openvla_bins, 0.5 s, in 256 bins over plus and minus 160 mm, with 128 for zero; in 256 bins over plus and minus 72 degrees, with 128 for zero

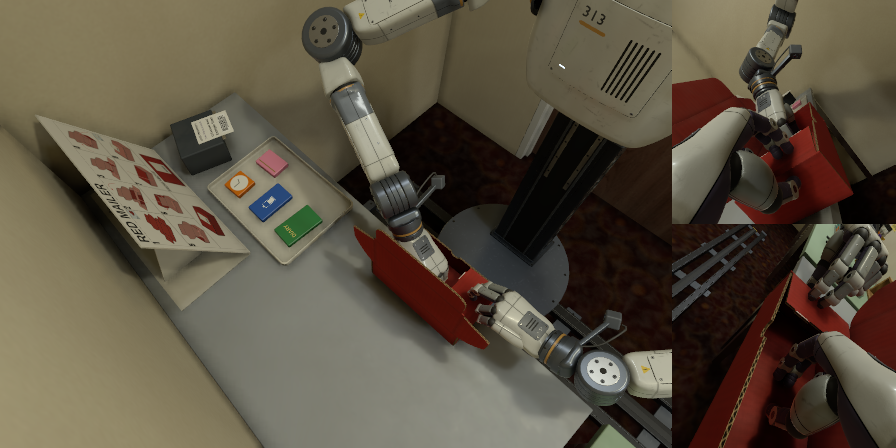R 185 108 934, 2 51 86, 62 67 -41, 26, tips 14 24 124, 23 65 125, 6 64 124, -10 42 59, -22 41 54. L 283 152 844, -36 2 93, 62 76 22, 27, tips 15 -28 123, 23 -69 124, 6 -71 124, -10 -40 61, -21 -39 56. Base. Camera 1725, -8 -47 -88

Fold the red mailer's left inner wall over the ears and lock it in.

128 128 128 128 128 128 28 128 128 128 128 128 128 128 128 128 128 128 128 128 128 128 129 132 138 104 151 120 69 127 128 129 128 129 128 128 130 128 127 127 129 127 127 128 128 128 128
